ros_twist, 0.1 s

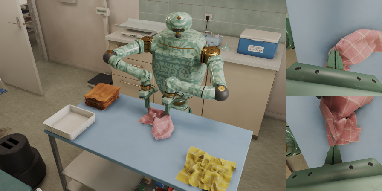R 395 -63 62, 11 15 -98, 99 -3 10, 2. L 401 85 60, 10 -5 -99, 99 -3 10, 2. Base. Camera 1613 611 1001, -74 -43 -52, -49 87 -2

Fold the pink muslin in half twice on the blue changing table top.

right_twist: {linear: {x: -0.022, y: -0.001, z: -0.030}, angular: {x: 0.00, y: 0.00, z: 0.00}}
right_gripper: {position: 0.003}
left_twist: {linear: {x: -0.036, y: 0.002, z: -0.030}, angular: {x: 0.00, y: 0.00, z: 0.00}}
left_gripper: {position: 0.003}
cmd_vel: {linear: {x: 0.000, y: 0.000}, angular: {z: 0.00}}
